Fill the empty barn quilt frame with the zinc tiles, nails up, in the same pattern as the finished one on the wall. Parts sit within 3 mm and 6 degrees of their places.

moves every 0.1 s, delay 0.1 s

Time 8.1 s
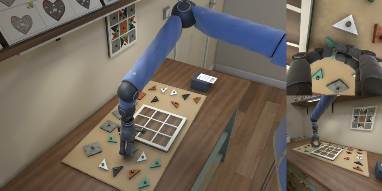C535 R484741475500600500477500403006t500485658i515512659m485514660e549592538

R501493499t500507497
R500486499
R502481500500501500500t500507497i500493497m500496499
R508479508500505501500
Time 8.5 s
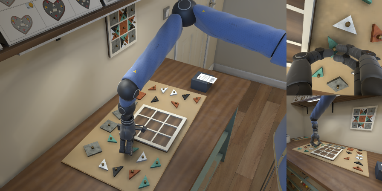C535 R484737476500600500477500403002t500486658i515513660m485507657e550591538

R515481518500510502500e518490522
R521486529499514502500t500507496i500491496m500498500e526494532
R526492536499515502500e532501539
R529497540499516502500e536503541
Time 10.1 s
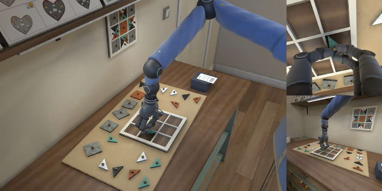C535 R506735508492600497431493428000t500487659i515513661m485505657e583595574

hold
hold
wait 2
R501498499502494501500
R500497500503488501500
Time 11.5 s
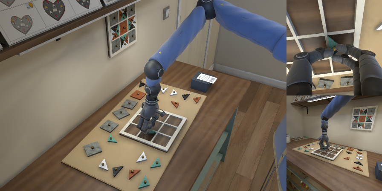C535 R507736508492600499440494421000t500487659i515513661m485504657e583595574

R499503498502500494500
R499503499502500494500
R499501499502500496500
hold
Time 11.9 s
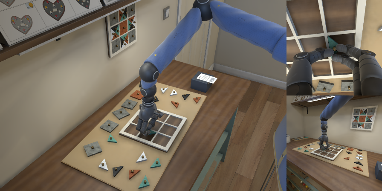C535 R506738508499600501440500420000t500487659i515513661m485504657e577595569

hold
Rt500505497i500491495
R500498499t500502499i500497499
R500495499t500499500i500501500m500501500
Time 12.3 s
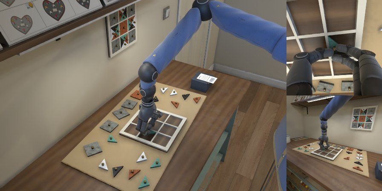C535 R506738508500600502439501420000t500487659i515513661m485504657e576595569

R501492499t500498500i500502500m500502500
R501489498t500496500i500504500m500504500e502494501
R499488499t500494500i500506500m500508501e501493500
R488489502500499500500t500492499i500507499m500513502e496495496
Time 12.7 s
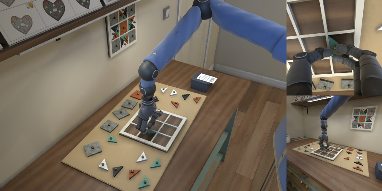C535 R506735508500600502440501420004t500484660i515516661m485506657e577594569

R475493505t500494499i500504499m500512502e490498491
R460496509500498500500t500497499m500509502e483504486
R451498511499498500500e478505481
R447498512499498500500
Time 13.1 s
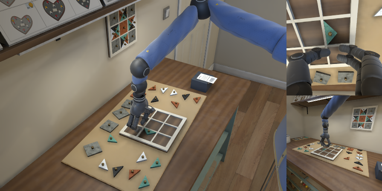C535 R493732511500600501441501419019t500478658i515521660m485519659e573592565

R446498513500497500500
R445498513e471508471
R446498513501498501500e470508468
R450498512501498501500m500501500e471512468
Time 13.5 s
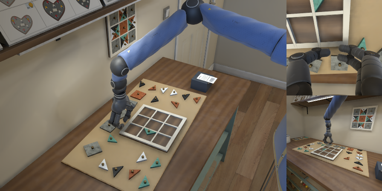C535 R470733517501600500444501417020t500478658i515521660m485520660e562594554

R455499510500498501500e474516470
R467501507500498501500e482519479
R481504504501498501500e489521488
R492506501e494518494
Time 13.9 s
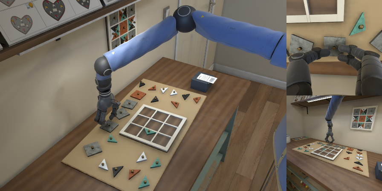C535 R453733522502600499447500415020t500478658i515521660m485521660e551599542

R498507499
R501505499
R501501499500500501500
hold
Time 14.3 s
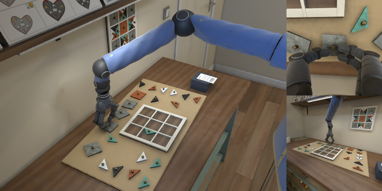C535 R452736522501600500447500415020t500478658i515521660m485521660e550603541

hold
hold
R501506500t500505500i500494499m500495500
R502512500
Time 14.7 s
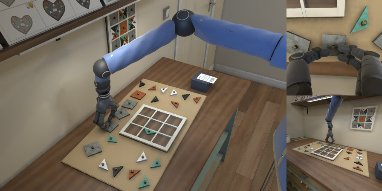C535 R452737522500600500447500415020t500478658i515520660m485521660e550604542

R503512500i500495500
R502506499t500503500i500495500m500495500
R501501499501500501500t500503500i500496500m500495500
R501502499i500495500
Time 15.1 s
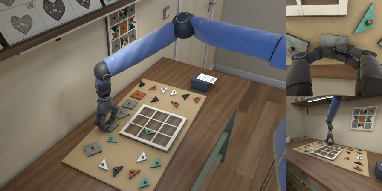C535 R452740522500600500447500415008t500483658i515514660m485515659e550606542

Rt500503501i500496501m500496501
Rt500498501i500501501m500496501
Rm500496500
Rt500501499i500499499m500500499
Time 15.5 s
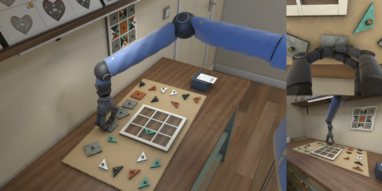C535 R452740522500600500447500415004t500484658i515512660m485510660e550606542

Rt500505498i500496499m500500499
Rt500508497i500494498m500498499
Rm500496498
R501501499i500493497
R501498499t500507496i500492497
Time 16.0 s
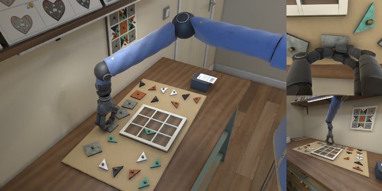C535 R452741522500600500447500415002t500486658i515513660m485506658e550606542

R501494499m500498499
R501487499500500500500
R503481498
R511477495t500507496i500490496m500499500
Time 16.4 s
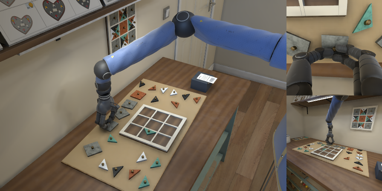C535 R452738523500600500447500415000t500486658i515513660m485504657e551605542

R521477492500499501500e513483515
R531483490500498501500
R539491487499497501500
R543497486499497501500
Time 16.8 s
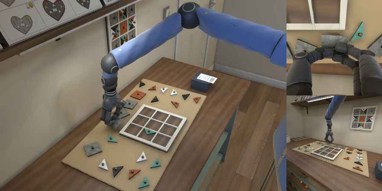C535 R462730519498600500449499414000t500486659i515513661m485504657e557598550

R543498486499498501500e524496525
R540499485499498501500
R535499487499498501500
R526501491499498501500
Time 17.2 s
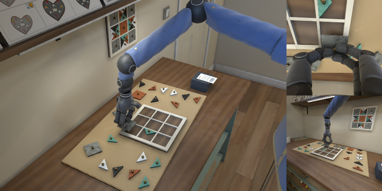C535 R479730514495600499452497412000t500486659i515513661m485504657e568595561

R517504494499498501500
R509507496
R503508498
R500506499
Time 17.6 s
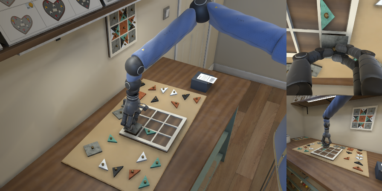C535 R485733512494600498454496411000t500486659i515513661m485504657e573597566

R500503499
hold
hold
hold
Rt500508496i500489495m500499500
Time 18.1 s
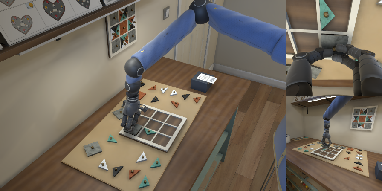C535 R485734512494600498454496412000t500486659i515513661m485504657e572598565

hold
hold
hold
R500501499499500500500
R500502499498500501500
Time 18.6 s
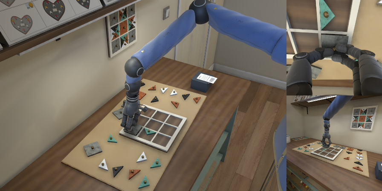C535 R485734512494600498454496412000t500486659i515513661m485503657e572598565

R500503500
R501502500
R503501500
R505501500e500500500
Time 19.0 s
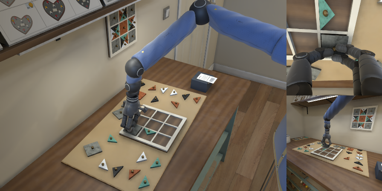C535 R485736512493600496454493412000t500486659i515513661m485503657e573599566

R504503500500500498500
R502505499501500497500
R500504498501500496500
R499502497502500496500
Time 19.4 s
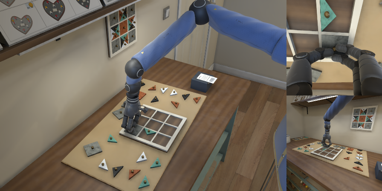C535 R486737512496600497453495412000t500486659i515513662m485503657e572599565

R499501498
hold
hold
Rt500506497i500491495
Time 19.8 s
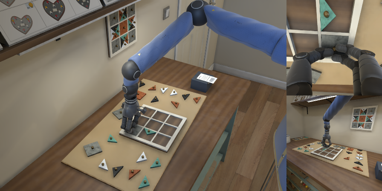C535 R485738512499600498453498412000t500486659i515513661m485503657e569599563

R500499499t500502499i500497499
R500496499t500499500i500501500m500501500
R501493498t500498500i500502500m500502500
R501489498t500496500i500504500m500504500
R499487497500499500500t500495500i500505500m500505500
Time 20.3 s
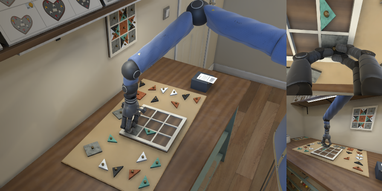C535 R485737512499600498453498412001t500485659i515514662m485503657e569599563

R489487492500496500500t500493500i500507500m500514502
R477489485501492500500i500505499m500513503
R464493477501489500500m500511503e468497466
R456497473501487500500i500501499
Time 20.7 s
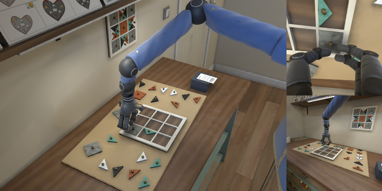C535 R480732509499600498459498409016t500479659i515520661m485514658e566596559

R455498472501486500500m500503501
R460499475501486500500
R472502482501488501500
R483506489501490501500
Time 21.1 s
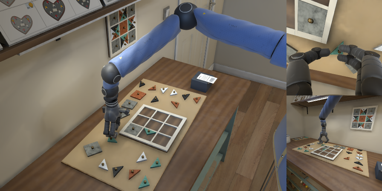C535 R462732498501600499478499403021t500477659i515521660m485520660e551596541

R493508495
R498507497
R501505499
Rt500501499
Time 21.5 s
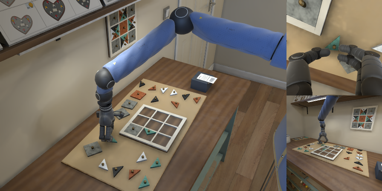C535 R457736496500600500487500401021t500477659i515521660m485520660e547599536

hold
R501499498
hold
hold
